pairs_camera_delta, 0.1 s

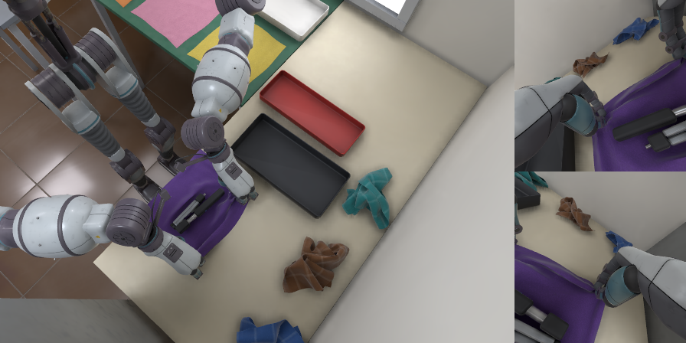R -183 243 982, -1 34 94, 77 60 -21, 0, tips 22 54 150, 30 66 153, 6 67 153. L -57 67 1066, 1 37 93, -78 -58 24, 0, tips 22 -53 150, 30 -70 153, 6 -67 152. Base. Camera 1047, 0 -34 -94

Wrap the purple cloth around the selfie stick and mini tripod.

R: position x=-2 y=-2 z=+0 thumb thumb_x=+2 thumb_y=+13 thumb_z=-5 index index_x=-1 index_y=-9 index_z=-3 middle middle_x=+0 middle_y=-4 middle_z=-2 | L: position x=-1 y=-2 z=-4 rotation rx=+0.1 ry=+0.0 rz=+0.0 grip=+1 thumb thumb_x=+2 thumb_y=-11 thumb_z=-4 index index_x=-1 index_y=+11 index_z=-4 middle middle_x=+0 middle_y=+0 middle_z=+0 | base forward=+0 left=+0 turn_left=+0.0
